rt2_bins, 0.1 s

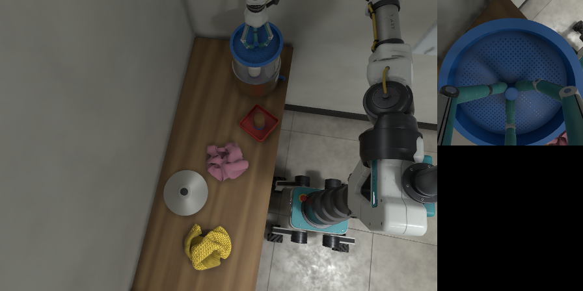R 395 -545 278, 0 0 -100, -19 98 0, 15, tips 0 -12 199, 13 8 199, -13 8 199. Base. Camera 325 131 1276, 15 -25 -96, -98 -13 -12

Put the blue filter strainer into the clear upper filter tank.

0 129 125 127 123 124 128 238 128 128 128 128 128 128 128 128 128 128 128 128
